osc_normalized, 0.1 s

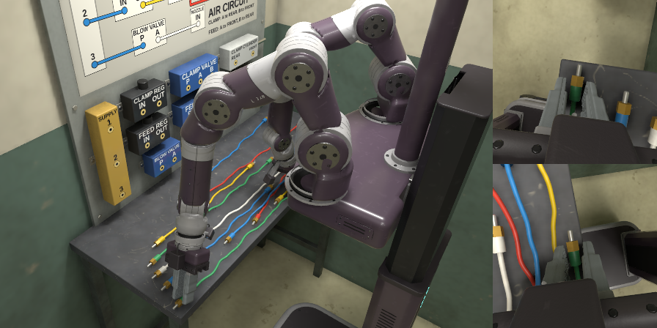R 251 -132 844, -17 -43 -88, -98 1 18, 21. L 255 405 841, -17 42 -89, 98 -1 -19, 22. Base. Camera -219 857 1693, 45 -67 -59, -81 -58 3

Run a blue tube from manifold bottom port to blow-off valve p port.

[0.002, 0.000, 0.013, 0.000, 0.000, 0.000, 0.40, 0.009, 0.000, 0.013, 0.000, 0.000, 0.000, 0.40, 0.000, 0.000, 0.000]
